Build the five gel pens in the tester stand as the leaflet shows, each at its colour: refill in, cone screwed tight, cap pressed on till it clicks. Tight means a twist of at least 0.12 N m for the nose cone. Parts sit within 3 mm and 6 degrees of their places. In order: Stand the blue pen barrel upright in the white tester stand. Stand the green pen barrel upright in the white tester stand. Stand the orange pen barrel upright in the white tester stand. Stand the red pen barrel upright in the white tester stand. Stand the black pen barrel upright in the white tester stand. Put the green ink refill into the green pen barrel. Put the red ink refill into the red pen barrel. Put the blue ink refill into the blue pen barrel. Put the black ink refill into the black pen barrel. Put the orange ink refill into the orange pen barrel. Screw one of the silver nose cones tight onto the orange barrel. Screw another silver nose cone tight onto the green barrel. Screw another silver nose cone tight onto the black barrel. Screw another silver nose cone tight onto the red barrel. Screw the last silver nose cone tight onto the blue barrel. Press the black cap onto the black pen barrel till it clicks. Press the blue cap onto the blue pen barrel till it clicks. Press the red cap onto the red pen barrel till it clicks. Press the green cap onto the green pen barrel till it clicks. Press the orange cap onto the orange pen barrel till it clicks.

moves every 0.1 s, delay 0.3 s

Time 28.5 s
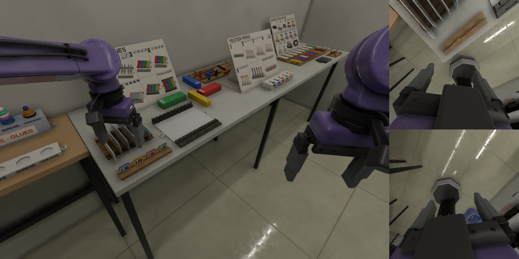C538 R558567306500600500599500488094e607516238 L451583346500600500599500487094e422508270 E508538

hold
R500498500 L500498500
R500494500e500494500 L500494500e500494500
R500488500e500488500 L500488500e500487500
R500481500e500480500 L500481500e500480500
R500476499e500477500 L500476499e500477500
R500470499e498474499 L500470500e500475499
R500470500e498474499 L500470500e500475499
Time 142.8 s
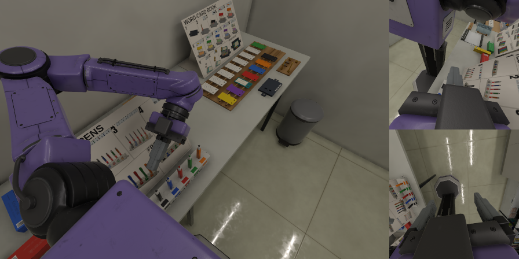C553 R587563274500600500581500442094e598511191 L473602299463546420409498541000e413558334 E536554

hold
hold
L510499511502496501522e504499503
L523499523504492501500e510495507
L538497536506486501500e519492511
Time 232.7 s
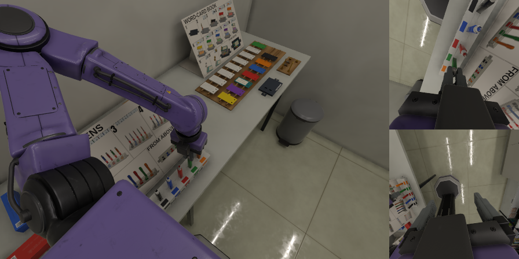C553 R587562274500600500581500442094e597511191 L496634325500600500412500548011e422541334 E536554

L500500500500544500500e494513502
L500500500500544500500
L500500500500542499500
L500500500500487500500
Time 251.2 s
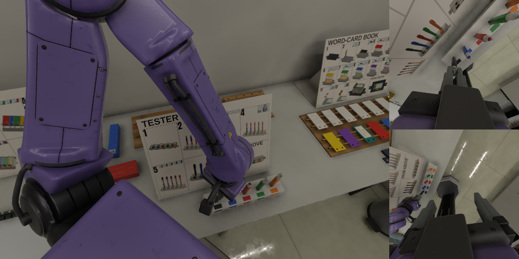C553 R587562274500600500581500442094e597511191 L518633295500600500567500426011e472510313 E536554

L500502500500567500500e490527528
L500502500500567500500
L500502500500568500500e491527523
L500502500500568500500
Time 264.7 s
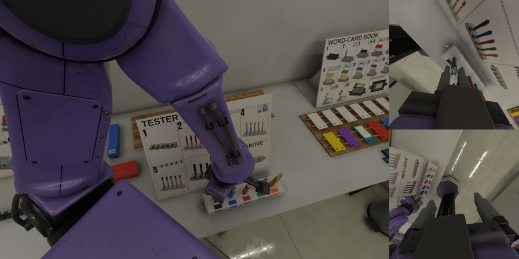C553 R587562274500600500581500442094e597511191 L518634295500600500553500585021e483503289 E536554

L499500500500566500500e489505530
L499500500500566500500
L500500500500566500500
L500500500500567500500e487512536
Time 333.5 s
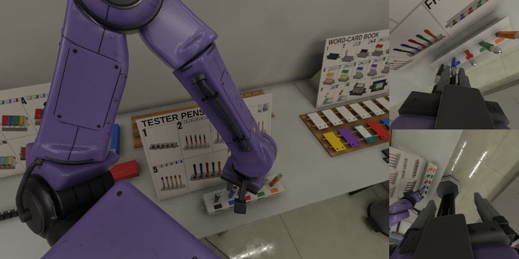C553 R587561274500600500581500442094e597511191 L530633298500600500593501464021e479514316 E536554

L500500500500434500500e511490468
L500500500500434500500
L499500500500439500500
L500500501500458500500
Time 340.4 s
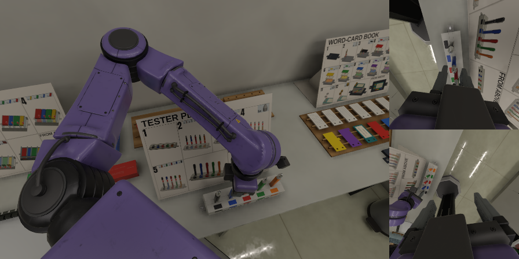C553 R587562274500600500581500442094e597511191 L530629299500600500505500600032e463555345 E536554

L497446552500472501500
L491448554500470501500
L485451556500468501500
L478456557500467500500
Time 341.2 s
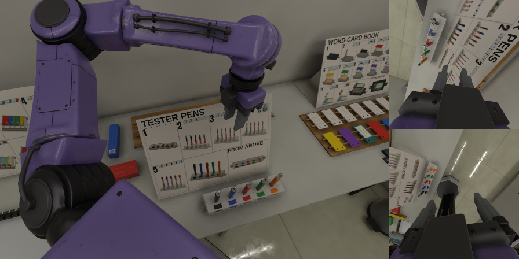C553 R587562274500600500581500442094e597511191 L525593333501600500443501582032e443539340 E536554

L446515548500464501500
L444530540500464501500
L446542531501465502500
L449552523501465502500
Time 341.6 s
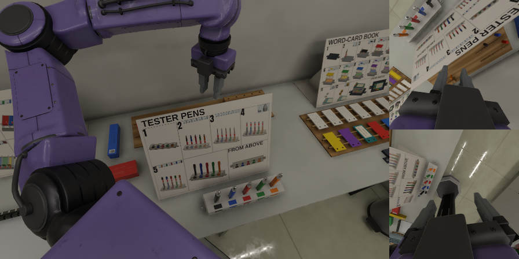C553 R587562274500600500581500442094e597511191 L509588353501600499413501550032e428540336 E536554

L453558516500466501500
L457563511500467501500
L461565506500469501500
L464566502500471501500
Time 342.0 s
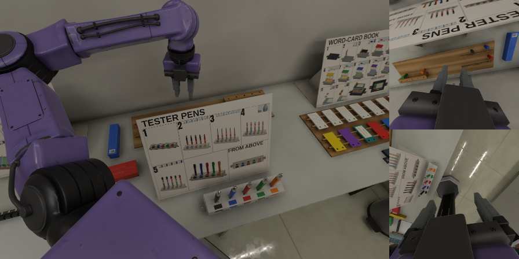C553 R587562274500600500581500442094e597511190 L490603364501600499400501507032e414551332 E536554

L468562500501475501500
L473556498501479501500
L480548498501483500500
L486540498500488500500
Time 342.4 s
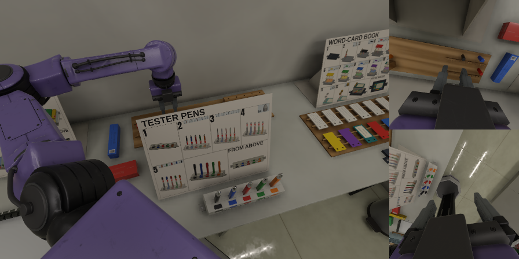C553 R587562274500600500581500442094e597511190 L476627366500600499405500469032e404564326 E536554

L492528498500493500500
L496515499
hold
hold
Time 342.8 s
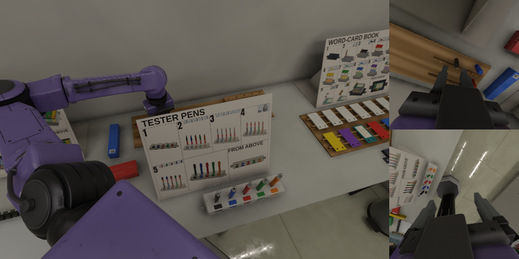C553 R587562274500600500581500442094e597511191 L468644366500600499413500450032e399570323 E536554

hold
L499508498
L499516497501500500500
L499522497
L500522499
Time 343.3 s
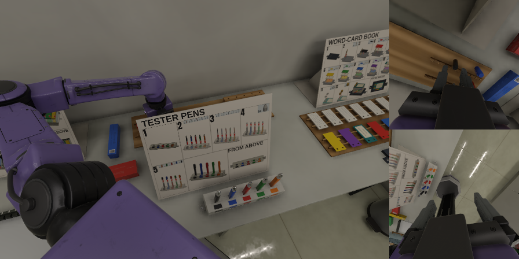C553 R587562274500600500581500442094e597511191 L468647366500600499414500449032e399570322 E536554

L499518500
L500512500
L500506500
hold
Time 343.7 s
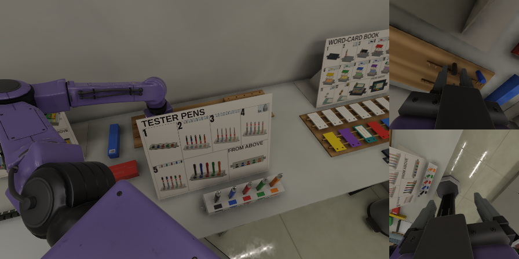C553 R587562274500600500581500442094e597511191 L468653365500600500414500449032e400570323 E536554

hold
hold
L500500500500500500468
hold
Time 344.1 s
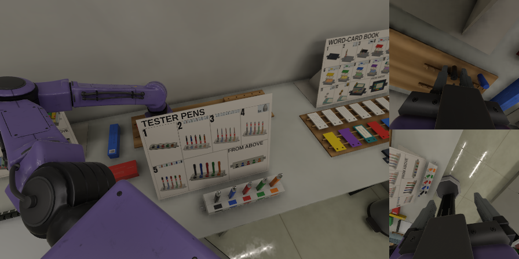C553 R587562274500600500581500442094e597511191 L467657365500600500414500449032e401569325 E536554

hold
hold
L500492500
L501479500
L505462502500501500500
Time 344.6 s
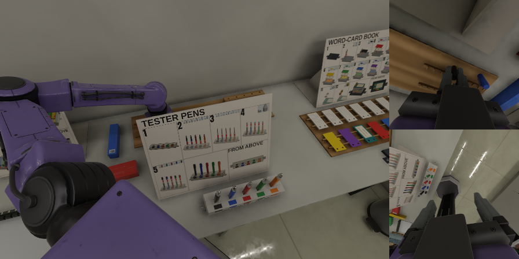C553 R587562274500600500581500442094e597511191 L467657365500600500414500449015e401569325 E536554

L510448505500502500500
L516439507500504500500
L521434507499505500500
L525432504499506501500
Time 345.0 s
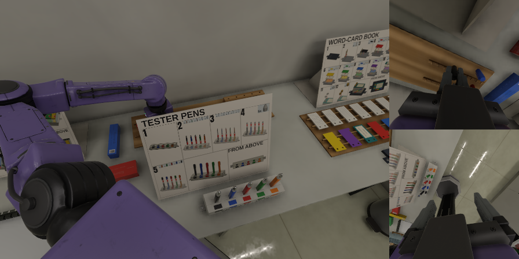C553 R587562274500600500581500442094e597511191 L468648365500600501414501450015e400570323 E536554

L528431501499507501500e519475517
L531432497500507501500e521472516
L534435491500508500500
L537438485500508500500
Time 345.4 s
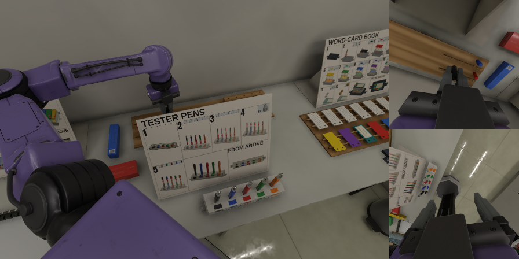C553 R587562274500600500581500442094e597511190 L476624367500600500411500455015e402565325 E536554

L540442479500508500500
L542449472499508500500
L545456465499507500500
L546467457499507500500
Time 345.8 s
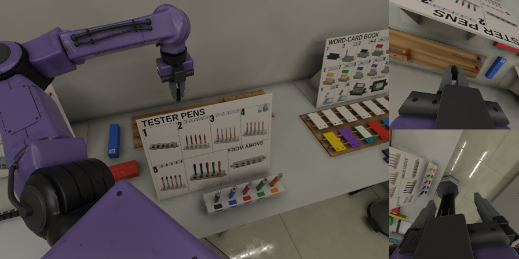C553 R587561274500600500581500442094e597511191 L488600364500600501407500464015e410554331 E536554

L546477450500508499500e533470503
L544489444500508499500e532476503
L540501440500508499500e532481502
L535513439499508499500e532484502
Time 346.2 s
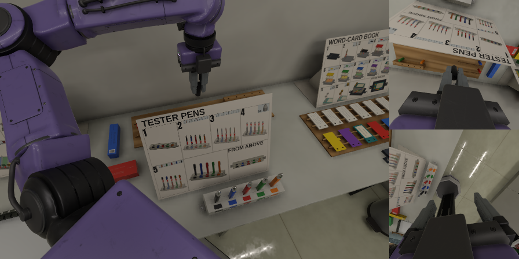C553 R587561274500600500581500442094e597511191 L505585351499600500404499473015e422540333 E536554

L530523438499508499500e532489503
L523531439499507499500e531493504
L515539441499507499500e530498505
L506546445499507499500e527503506
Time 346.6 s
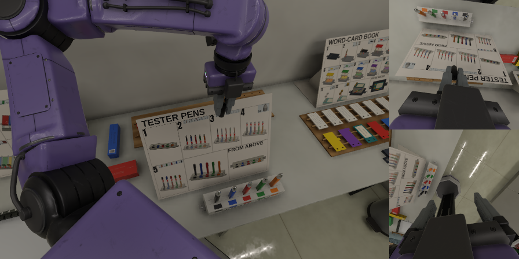C553 R587562274500600500581500442094e597511191 L519586329499600501401500483015e434531334 E536554

L498550450499507499500e525507507
L491550458499506499500e521510507
L487547466499505499500e516511507
L485541475499504499500e512512506
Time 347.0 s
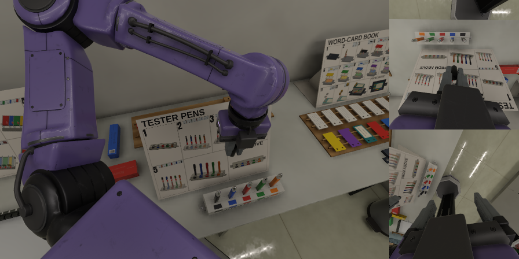C553 R587562274500600500581500442094e597511191 L524600309499600501400499492015e446529335 E536554

L487535484e509513506
L491524491
L495513496500501500500
hold
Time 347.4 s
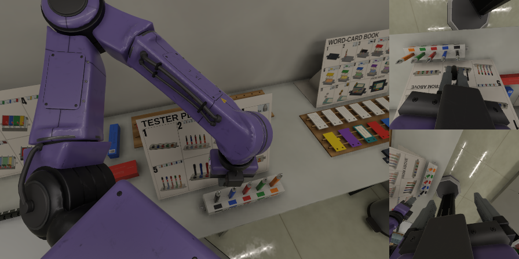C553 R587562274500600500581500442094e597511191 L520617297500600500400500498015e453533338 E536554

hold
hold
L500501500
L499503500
L499505500
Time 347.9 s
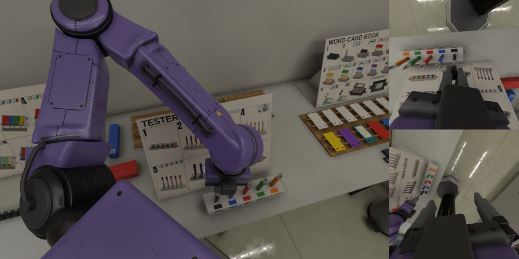C553 R587562274500600500581500442094e597511191 L518621295500600500400500499015e454535339 E536554

L499506500
L500507500
L500507500
L500506500
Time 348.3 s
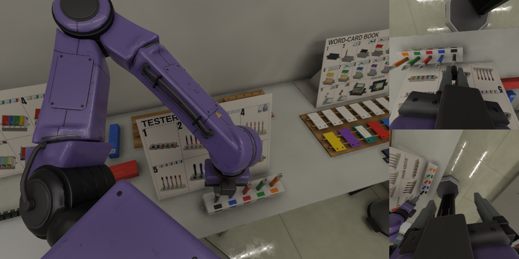C553 R587562274500600500581500442094e597511191 L518623295500600500400500499015e454535339 E536554

L500506500
L500506500
L500506500
L500506500
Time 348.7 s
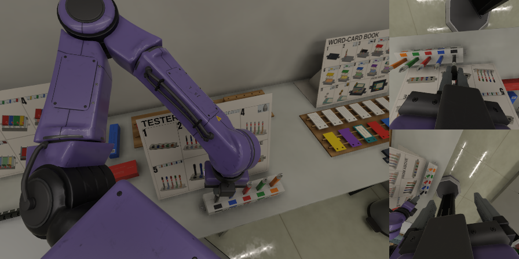C553 R587562274500600500581500442094e597511191 L518625295500600500400500499015e455536340 E536554

L500506500
L500506500
L500506500
L500506500
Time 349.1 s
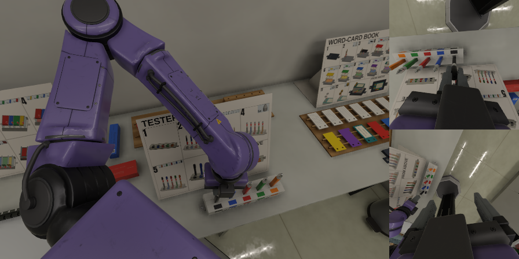C553 R587562274500600500581500442094e597511191 L518627295500600500400500499015e457537340 E536554

L500506500
L500506500
L500506500
L499506500e501507503
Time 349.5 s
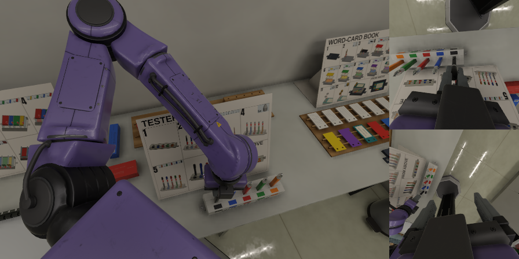C553 R587562274500600500581500442094e597511191 L518630295500600500400500499015e458538340 E536554

L500506500
L500506500
L500507500
L499508500
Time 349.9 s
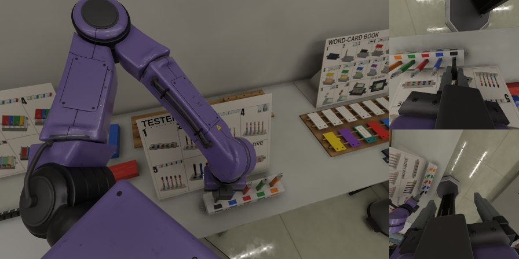C553 R587562274500600500581500442094e597511191 L518632295500600500400500499015e459539341 E536554

hold
L500500501
hold
hold
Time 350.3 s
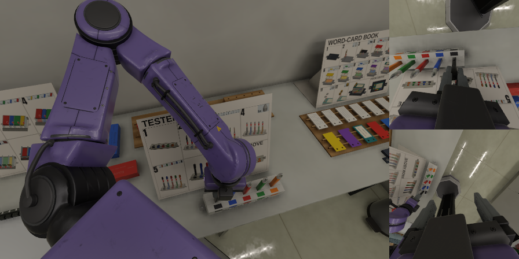C553 R587562274500600500581500442094e597511191 L518633295500600501400500499015e459540342 E536554

hold
hold
hold
L500501500500500500517
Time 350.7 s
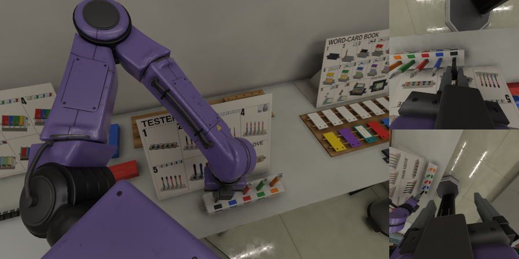C553 R587562274500600500581500442094e597511190 L518632295500600500400500499015e459540341 E536554

hold
hold
hold
L499497499
